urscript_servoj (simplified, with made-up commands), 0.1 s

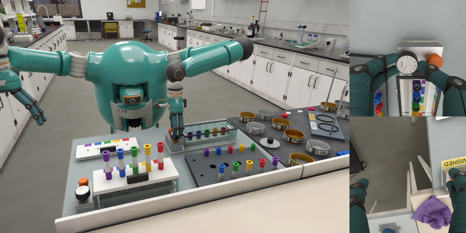R joints 117 76 -66 82 102 -107 -55, 553 -315 237, 1 0 -100, 0 100 0, 126, tips 0 -75 146, 12 74 147, -12 74 147. L joints 124 75 -92 127 -80 76 -97, 413 170 90, 3 0 -100, -100 -9 -3, 30, tips 0 24 145, 12 -23 146, -12 -23 147. Torso joints 388. Camera 1217 45 527, -90 14 -41, 15 99 1
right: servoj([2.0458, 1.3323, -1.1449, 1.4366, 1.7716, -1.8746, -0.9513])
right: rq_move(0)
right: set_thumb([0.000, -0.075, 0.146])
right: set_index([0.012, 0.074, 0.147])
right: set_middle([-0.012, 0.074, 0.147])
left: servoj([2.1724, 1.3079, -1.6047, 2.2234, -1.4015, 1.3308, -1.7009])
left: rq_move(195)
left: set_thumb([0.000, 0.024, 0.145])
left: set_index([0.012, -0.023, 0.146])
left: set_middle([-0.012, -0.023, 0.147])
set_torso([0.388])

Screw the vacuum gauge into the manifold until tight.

right: servoj([2.0456, 1.3317, -1.1453, 1.4357, 1.7712, -1.8746, -0.9517])
left: servoj([2.1528, 1.3203, -1.5883, 2.2228, -1.4001, 1.3263, -2.2309])
left: rq_move(225)
left: set_thumb([0.000, 0.009, 0.140])
left: set_index([0.012, -0.011, 0.143])
left: set_middle([-0.012, -0.011, 0.143])
